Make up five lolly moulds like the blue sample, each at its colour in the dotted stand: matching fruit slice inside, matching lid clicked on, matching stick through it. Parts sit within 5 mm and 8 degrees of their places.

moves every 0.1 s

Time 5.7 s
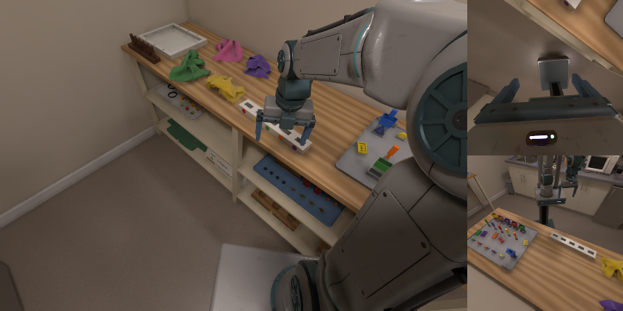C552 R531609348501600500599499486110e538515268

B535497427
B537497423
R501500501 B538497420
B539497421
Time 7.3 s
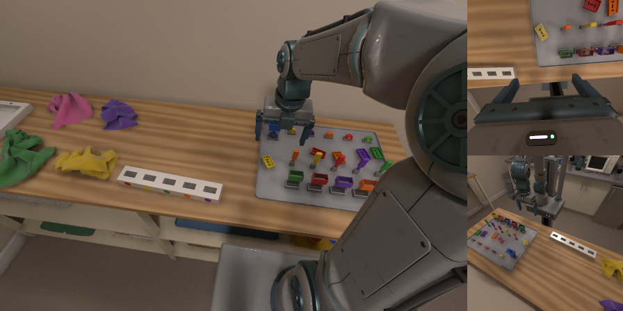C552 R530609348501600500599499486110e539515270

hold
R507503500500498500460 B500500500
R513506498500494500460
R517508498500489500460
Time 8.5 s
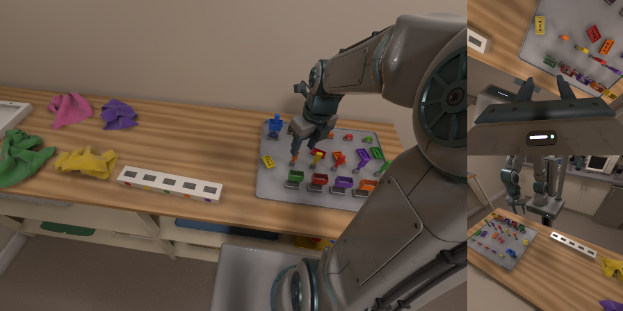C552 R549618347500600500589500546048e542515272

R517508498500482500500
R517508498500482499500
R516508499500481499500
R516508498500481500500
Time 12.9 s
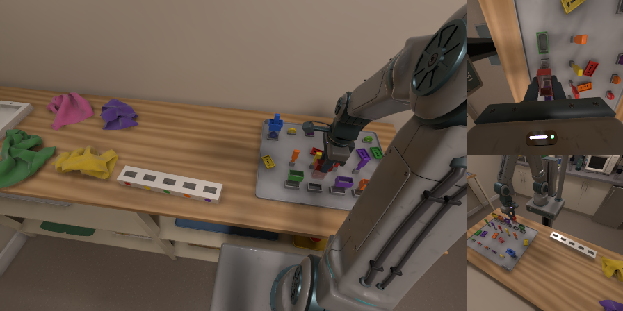C552 R567635346500600500515500599025e549518284

R458471503500501501500
R451481503
R448490504
R447495504
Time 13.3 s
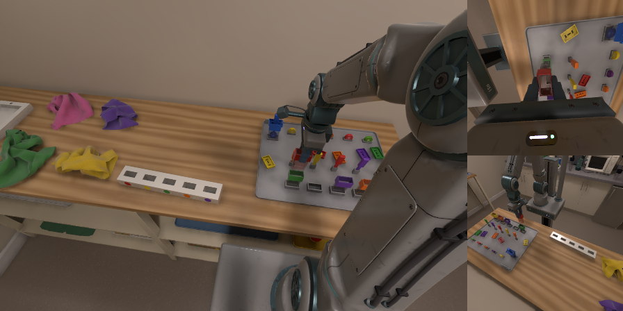C552 R547625348500600500516500599025e543516277

R446500504499501500500
R446502503
R446503504
R446502504500501501500
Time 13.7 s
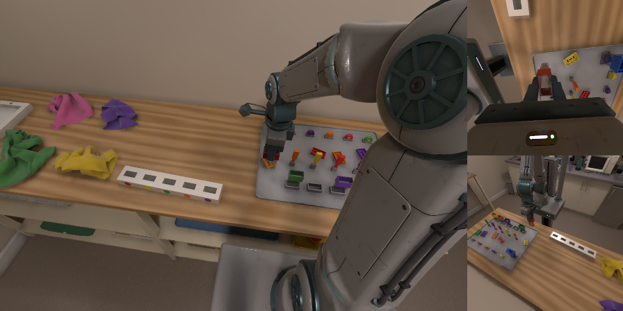C552 R523626349501600499516500599025e539517280

R446502503
R446502503
R446503503
R446503504500501501500
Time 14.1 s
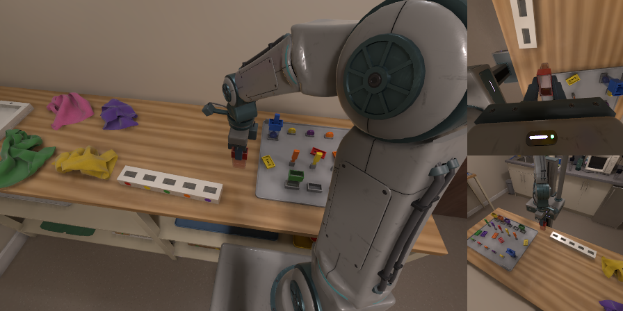C552 R500627351500600499518501598025e533519287

R446503504
R446503503500501500500
R446503503
R446502503
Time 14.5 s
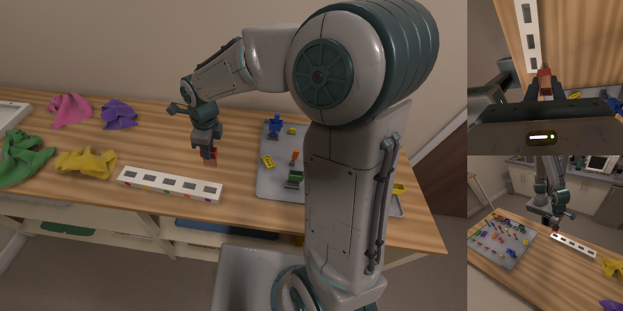C552 R476628352500600499519501598025e524524296

R447502503
R447503504500501501500
R447503504
R447503503
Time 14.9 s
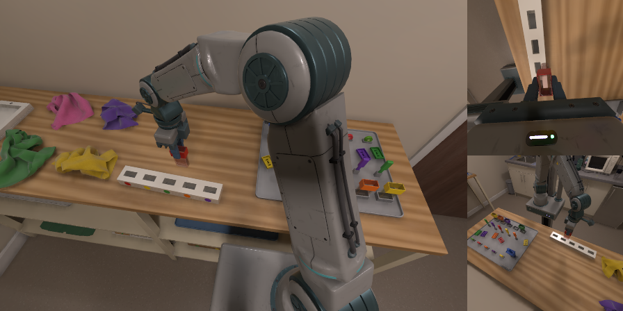C552 R453629354500600499520501598025e513531304

R446503503501501500500
R446503503
R446504504
R447504504
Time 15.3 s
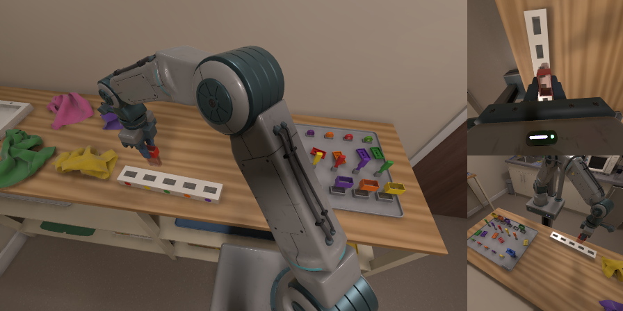C552 R430630355500600499521500598025e498542310

R447506503
R448508503500501501500
R455512502
R465516502
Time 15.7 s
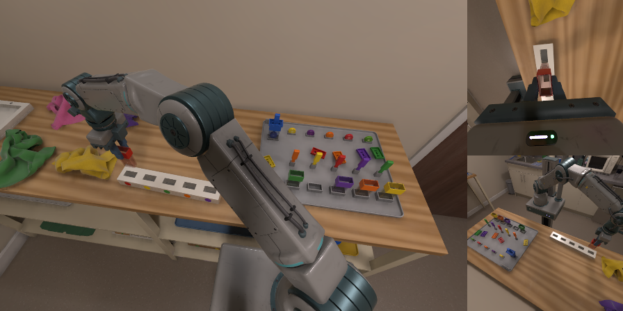C552 R408634357500600499522501598025e482558313

R480518501
R494518500
R501513501
R501507501
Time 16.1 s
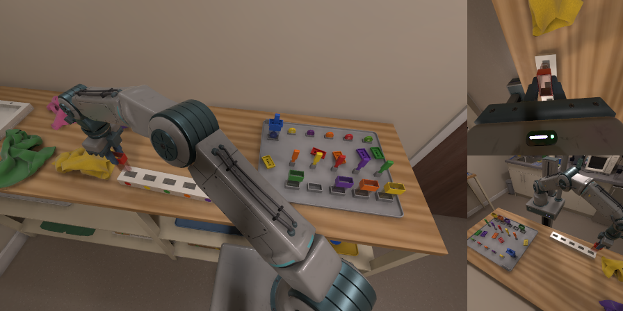C552 R403641357499600499522501598025e477565314

R500503500
hold
R501500500
hold
hold
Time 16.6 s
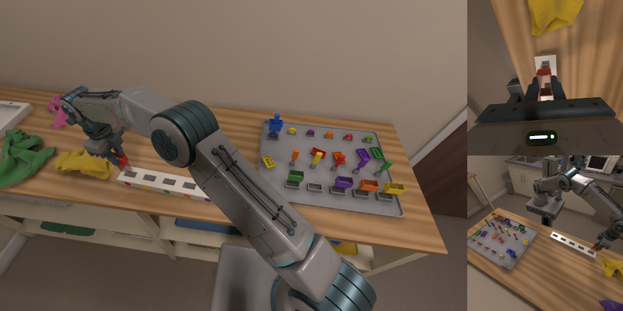C552 R403642357499600499522501598025e477566314

hold
R502506500
R504512501
R503515501
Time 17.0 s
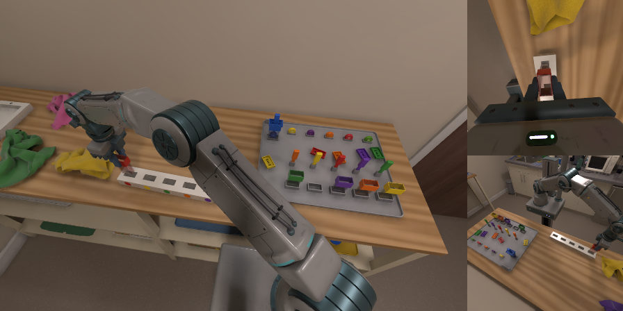C552 R404645358499600499522501598025e477566314

R502514501
R501512500
R501510500
R500506500
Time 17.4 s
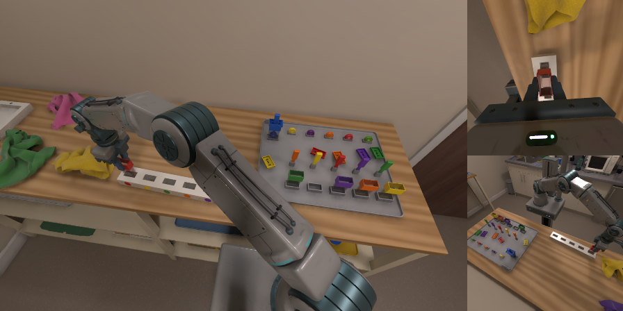C552 R404650358499600499522501598025e477568315

hold
hold
hold
R501505499
R501510499
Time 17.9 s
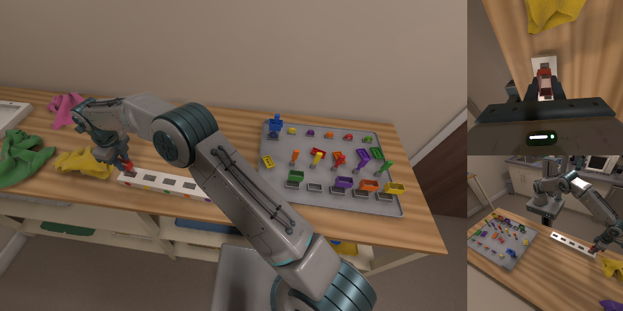C552 R404651358499600499522501598025e477568315

R500511500
R500508501
R500504500
hold
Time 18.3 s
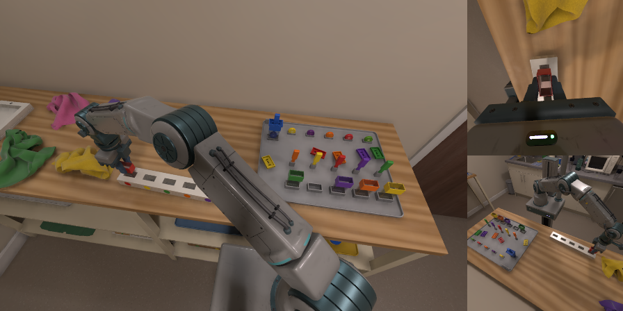C552 R404655358499600499522501598025e476570316

hold
R501500500500500500523
hold
hold
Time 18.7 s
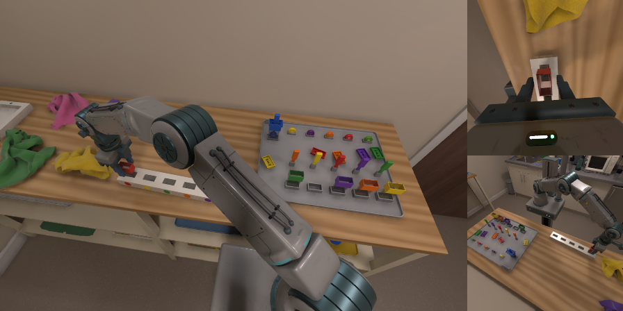C552 R404655358500600499522501598048e476570316

hold
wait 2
R500496500
R500491500
R500483500
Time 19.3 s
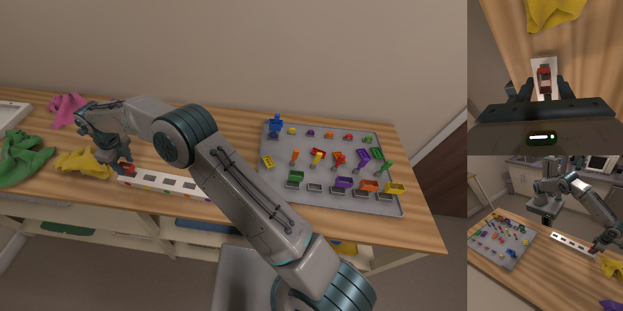C552 R404653358499600499522501598048e476569316

R503478499
R519477498
R538479497
R551484496
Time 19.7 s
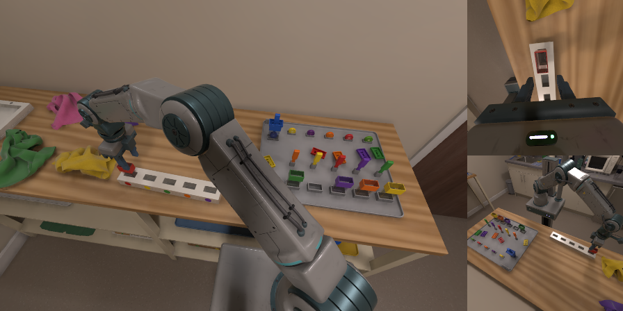C552 R415643357499600500522500598048e483558314

R555490495
R556495494
R557496495
R557496495499499499500e532471488
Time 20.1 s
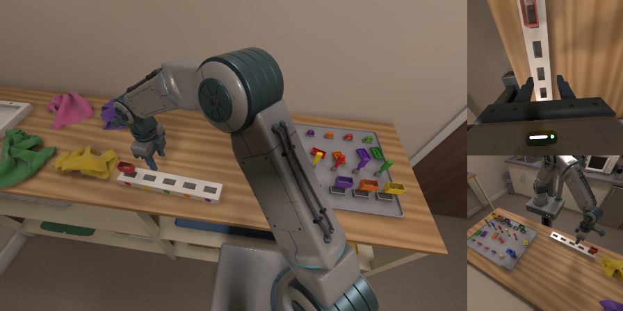C552 R439641354499600500521500598048e500542311

R556497495
R556497494
R557497495500500500500
R557497495
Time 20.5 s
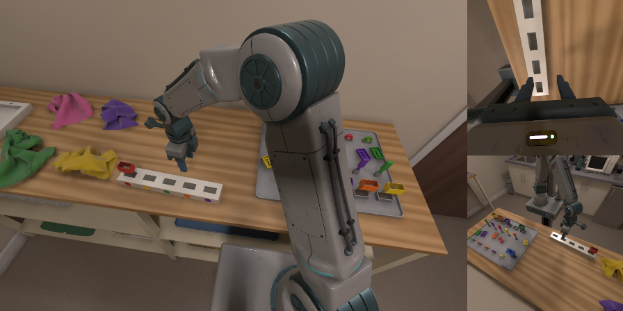C552 R464641352499600500521501598048e514531305

R556498495
R556498495500499499500
R557497495
R557497495
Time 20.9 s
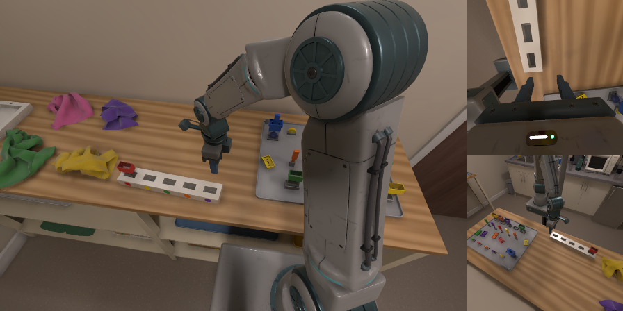C552 R488640350500600500520500598048e526524298

R556497495
R556498495500499500500
R556498495
R557497495
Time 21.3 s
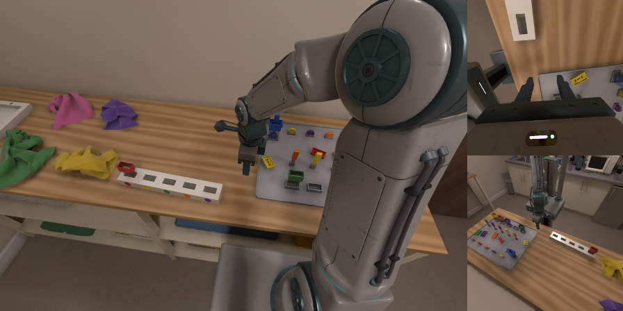C552 R512639348499600500519500598048e536520291

R557497495
R556498495
R556498495500499499500
R556498495
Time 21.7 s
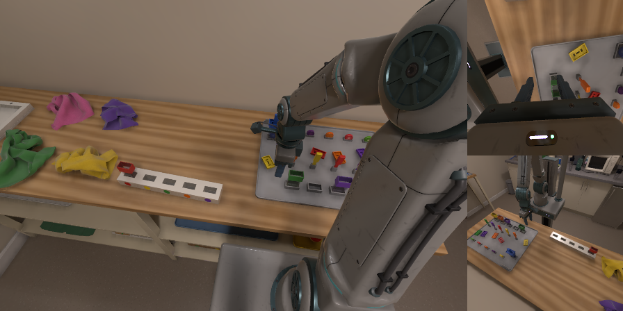C552 R537638345500600500518500598048e542518284

R557498495
R557498495
R556498494
R556498494500499500500
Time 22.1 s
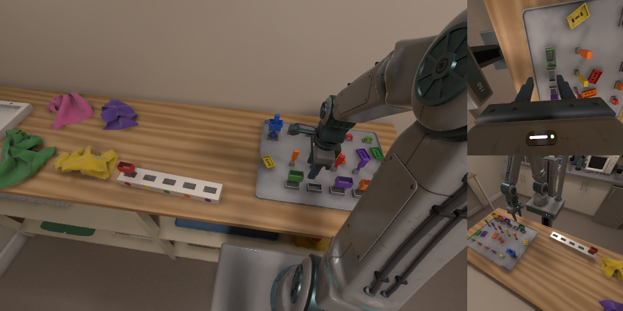C552 R561637343500600500517501598048e548517282

R556498495
R557498496
R557498495500500499500
R557498494
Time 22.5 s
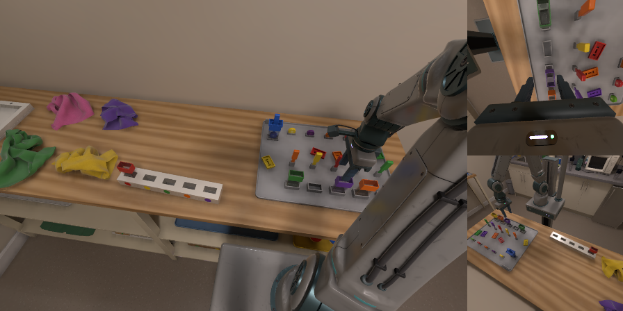C552 R586636341499600499517501599048e555519283

R557498495500499499500
R556499495
R556500495
R556501495e523511510
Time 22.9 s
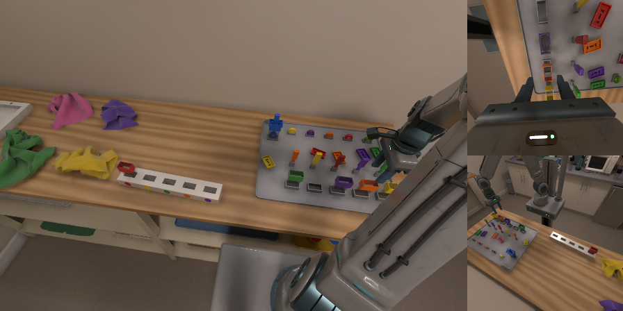C552 R610636338499600499516501599048e565522287

R555503495e524512511
R549508495
R540514496
R523519497
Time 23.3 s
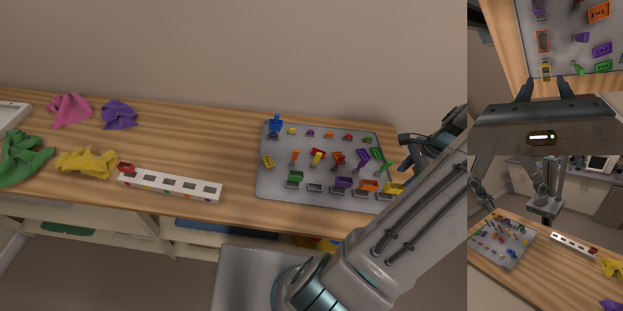C552 R630640336499600499516501599048e576528291

R507520499
R500514500
R499508500
R500504500
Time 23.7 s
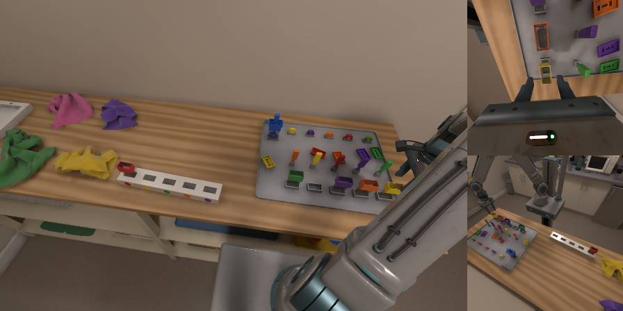C552 R630646336500600500516501599048e580530294

hold
hold
hold
R500506500500499500500
R500514501
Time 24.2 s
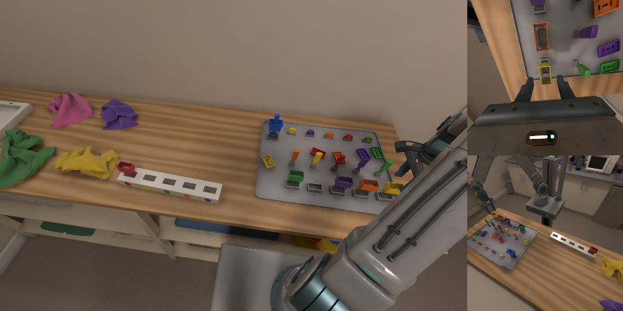C552 R631646337500600500515500599048e580531294

R500521501500499500500
R500523500
R500518500
R500511500
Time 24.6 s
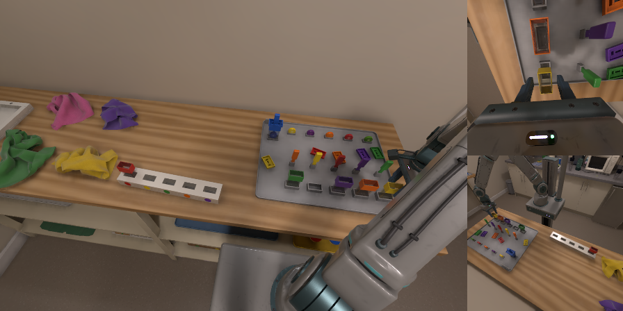C552 R630655337500600500514501599048e584534297

R500505500
hold
R500500500
R500500500500500500460
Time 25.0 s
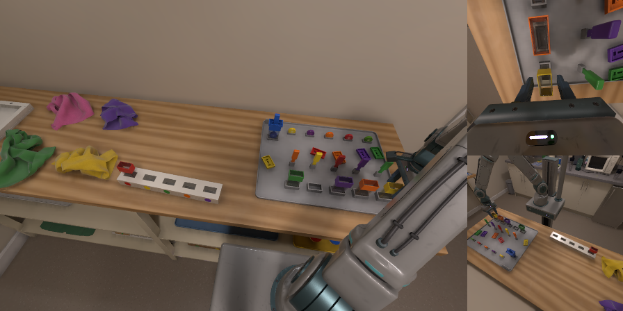C552 R631657337500600500514500599048e585535298

R500500500500500500460
R500500500500500500461
hold
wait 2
R500495500
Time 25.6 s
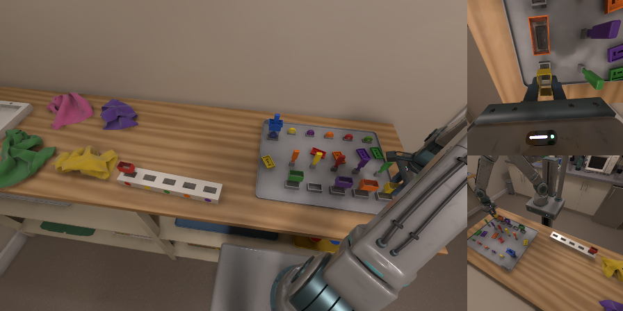C552 R631657337500600500514500599025e585535298

R500490500
R500482500
R500474500
R496463501
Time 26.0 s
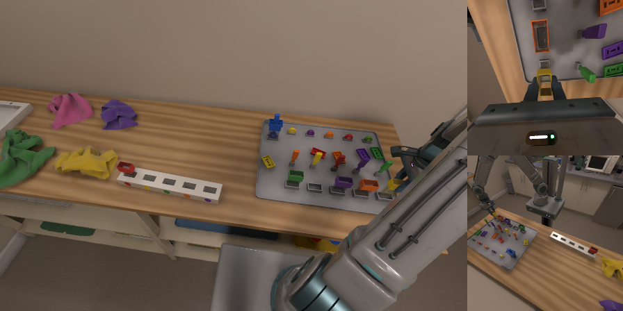C552 R630649337500600500514500599025e581532295

R490455501
R478454502
R467459503
R457470504
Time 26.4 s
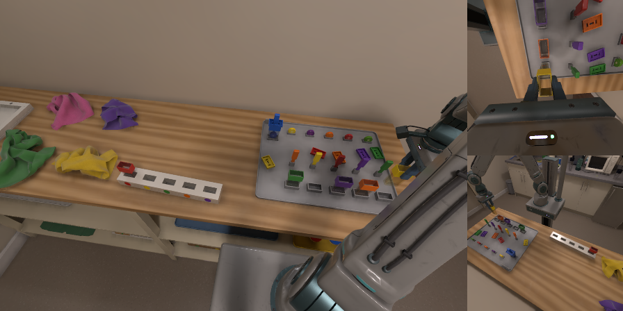C552 R622630337500600500514500599025e570523287

R450481504
R446491504500501501500
R445496505
R445500505
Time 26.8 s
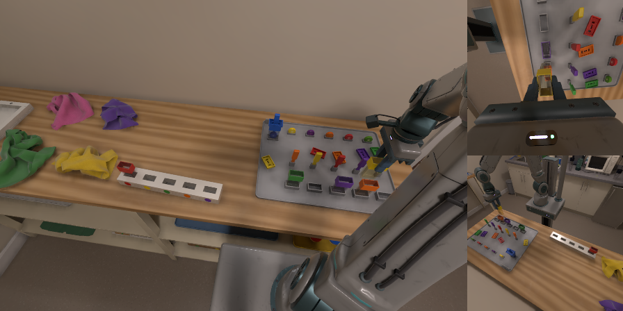C552 R599625339500600500515500599025e557518280

R445502505
R445503504500501500500
R445503504
R445502504
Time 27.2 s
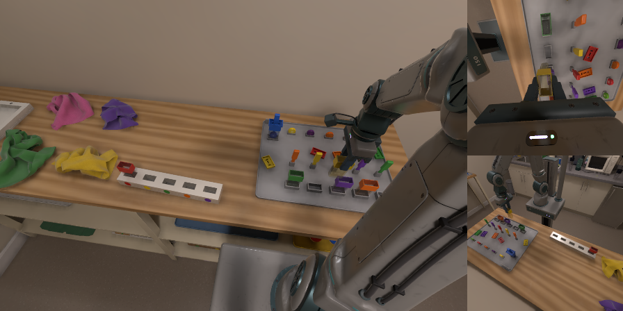C552 R575627341501600500516500599025e549516276

R445502505
R445503505500501501500
R445503504
R445502504
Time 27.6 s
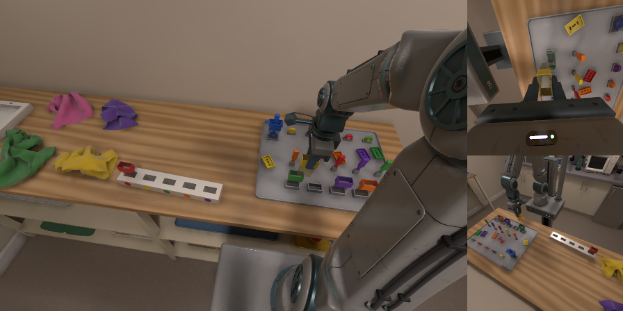C552 R551628343501600500517500599025e544515275

R444502504
R444503504
R445503505500501501500
R446503505
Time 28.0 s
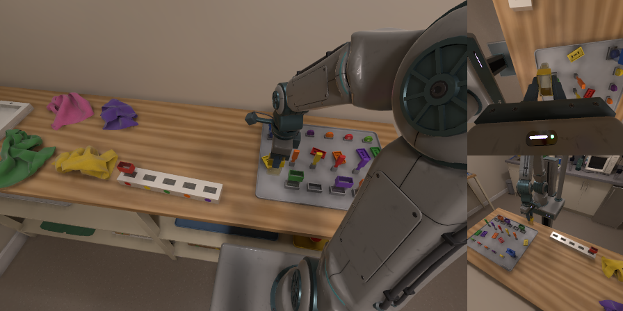C552 R527629345500600500518500598025e541516278

R449503504
R468502502
R489500500
hold
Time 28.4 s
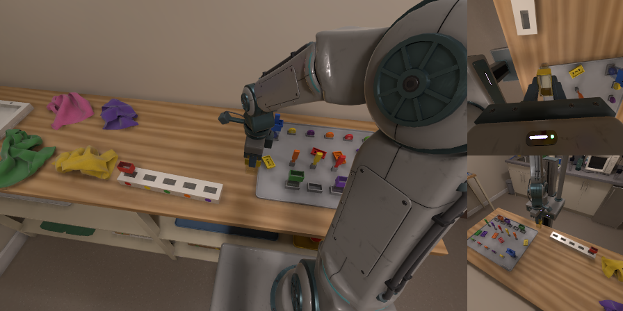C552 R513630346500600500518500598025e538517282

hold
hold
hold
R477501502
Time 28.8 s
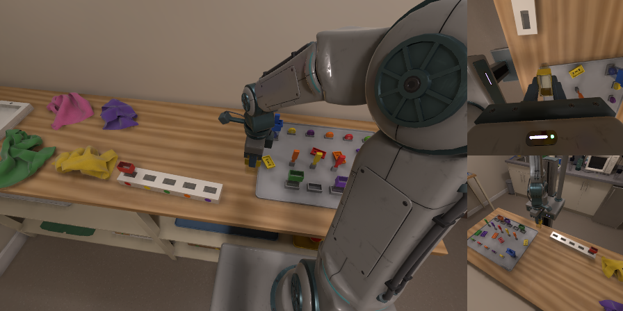C552 R513630346500600500518500598025e538517282

R454503504
R443504505499501500500
R444503504
R446502504
